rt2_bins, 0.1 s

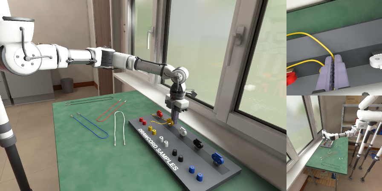R 800 -111 54, -1 0 -100, -1 -100 0, 4. Base. Camera 323 -628 452, 47 80 -37, 87 -49 3

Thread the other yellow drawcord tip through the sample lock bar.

0 128 128 128 128 128 128 221 128 128 128
